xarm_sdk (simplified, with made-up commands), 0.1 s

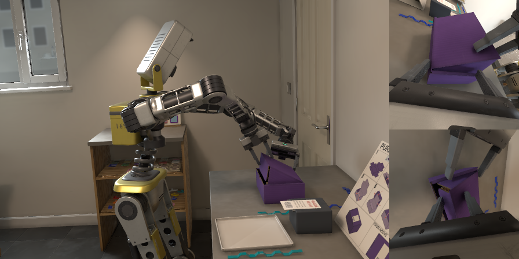R 484 68 127, 41 9 -91, 88 21 42, 50. L 544 122 88, -14 -87 -47, -97 3 22, 110. Base. Camera 613 -1615 565, -24 96 -18, 97 23 -6
right.set_servo_cartesian([483.9, 68.3, 127.1, 155.2, 0.1, 103.1])
right.set_gripper_position(383)
left.set_servo_cartesian([543.9, 122.5, 87.6, 154.4, -58.9, -69.7])
left.set_gripper_position(848)
base.move(0.0, 0.0, 0.0)

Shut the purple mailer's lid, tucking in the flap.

right.set_servo_cartesian([477.7, 67.1, 112.8, 150.0, 0.3, 103.0])
right.set_gripper_position(599)
left.set_servo_cartesian([543.5, 122.5, 87.0, 154.2, -58.9, -69.6])
left.set_gripper_position(847)
base.move(0.0, 0.2, 0.0)
